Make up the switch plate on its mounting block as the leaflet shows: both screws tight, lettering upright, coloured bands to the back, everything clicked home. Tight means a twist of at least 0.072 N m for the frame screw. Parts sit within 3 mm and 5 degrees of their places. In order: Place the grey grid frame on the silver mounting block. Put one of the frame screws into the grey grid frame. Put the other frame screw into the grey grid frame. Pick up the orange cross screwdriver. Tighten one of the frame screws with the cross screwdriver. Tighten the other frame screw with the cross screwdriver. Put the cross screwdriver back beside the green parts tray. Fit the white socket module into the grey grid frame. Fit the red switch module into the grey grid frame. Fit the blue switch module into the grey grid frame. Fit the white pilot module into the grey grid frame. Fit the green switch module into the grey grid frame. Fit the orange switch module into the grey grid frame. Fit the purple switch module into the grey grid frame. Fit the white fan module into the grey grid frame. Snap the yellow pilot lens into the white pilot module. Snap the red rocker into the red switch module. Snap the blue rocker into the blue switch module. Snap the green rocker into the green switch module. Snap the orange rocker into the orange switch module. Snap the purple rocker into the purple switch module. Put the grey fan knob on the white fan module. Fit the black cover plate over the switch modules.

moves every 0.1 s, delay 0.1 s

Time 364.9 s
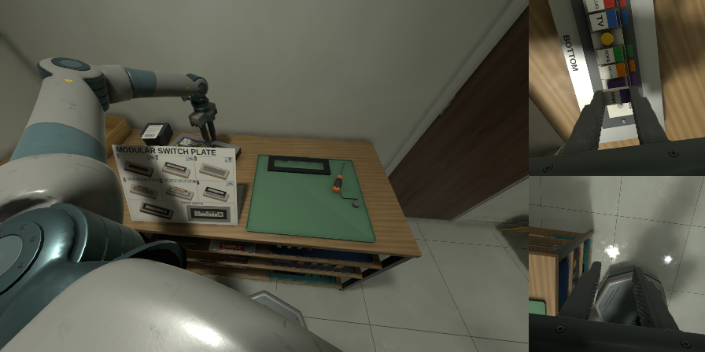C550 R652609253500600500489500401044e657549167 L436643421500600499536501593035e395546353 E527550

L499513500
L500509499
hold
hold
hold
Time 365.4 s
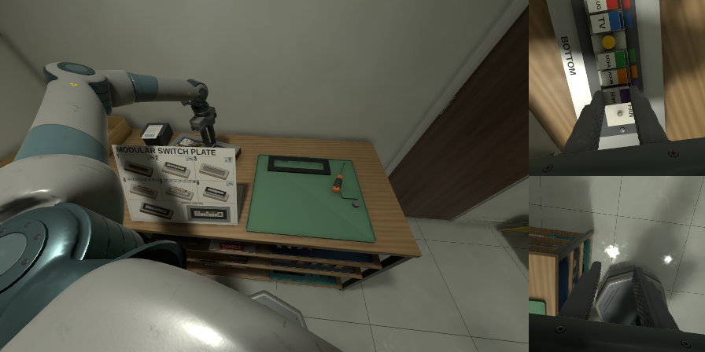C550 R652609253500600500489500401044e657549168 L436647421500600500534500594035e395548353 E527550

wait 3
L500499498
hold
hold
L500498499
hold
hold
L500503500
L500506500
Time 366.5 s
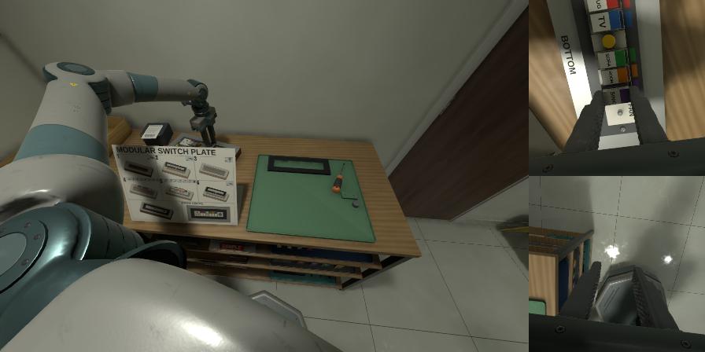C550 R652609253500600500489500401044e657549168 L436647421500600500534500594035e395548353 E527550

L500509499
L499509499
L499511499
L499513499
L499513499
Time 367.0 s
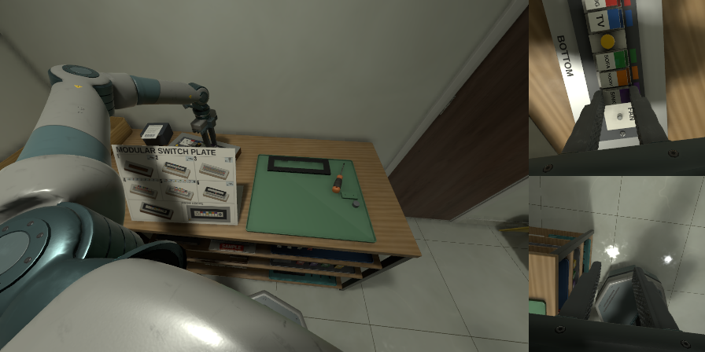C550 R652609253500600501489500401044e657549168 L436651421500600500534500594035e396550354 E527550

L500513499
L500513499
L499512499
L499505499
L499499499
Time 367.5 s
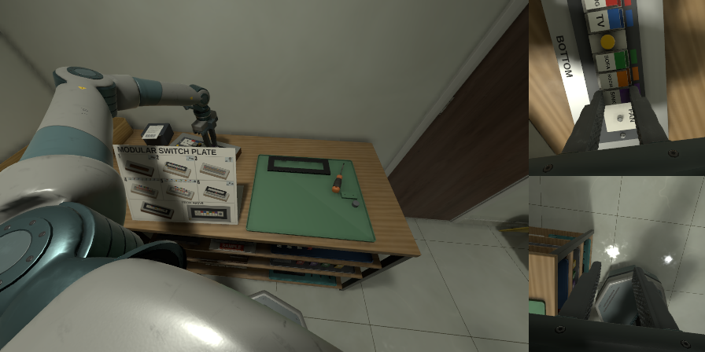C550 R652609253500600501489501401044e657549169 L436651423500600500534500594035e397551355 E527550

L499497499
hold
hold
L500497499
hold
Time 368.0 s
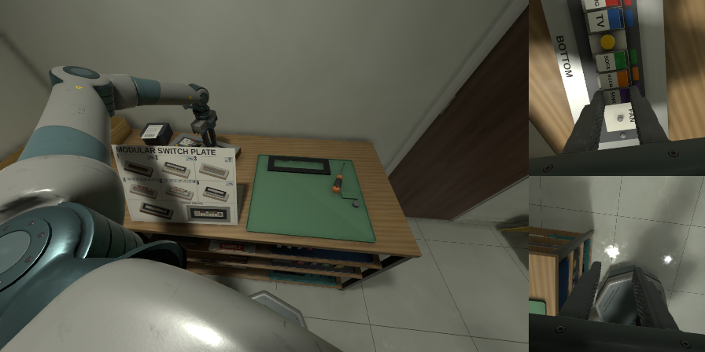C550 R652609253500600500489500401044e657549167 L436651421500600500534500594035e396550353 E527550

hold
L500497499500500501510
L500497499500500501509
hold
hold
L499494499
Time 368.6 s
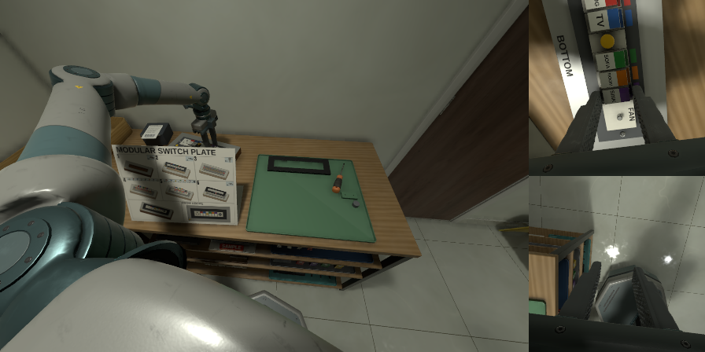C550 R652609253500600501489500401044e657549168 L436650421499600500534500594044e396550354 E527550

L499483499500501500500
L511475494500503499500
L531473484500506499500e505486503
L553479474500510500500e514484507
L569487467500512500500
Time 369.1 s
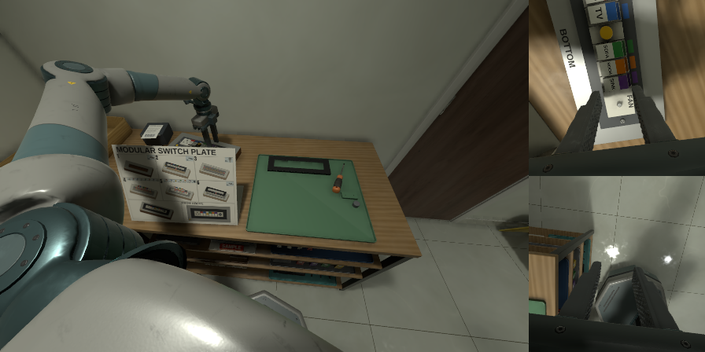C550 R652608253500600500489500401044e657549168 L441644419500600500537500593044e395547353 E527550

L577493464500514500491
L580497462499514500500
L581499461499515500500
L582499460499515500500
L582499461500515500500e551495519
